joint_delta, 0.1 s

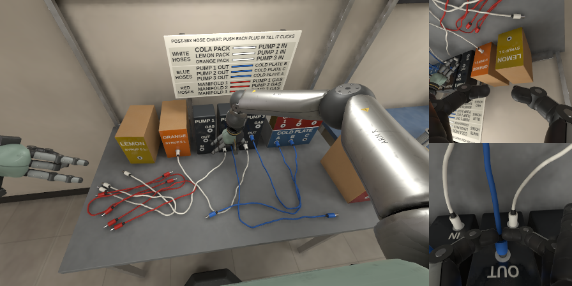R joints 88 22 -112 72 -60 -7 51, 669 -156 102, 25 -2 -97, 0 100 -2, 2, tips 0 -11 128, 23 88 141, 0 9 131, -23 86 142. L joints 86 99 -80 123 -53 11 -5, 491 389 335, 54 -39 -74, 58 82 -1, 26, tips 0 23 129, 23 -102 129, 0 -21 131, -23 -96 135. Torso joints 816. Base. Camera 132 -8 741, 66 -9 -74, -13 -99 0

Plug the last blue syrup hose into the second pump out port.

R500490500475502509489498t500513492i500501499m500478484r500501499 L500498500498500500500500t500500500i500500500m500500500r500496496
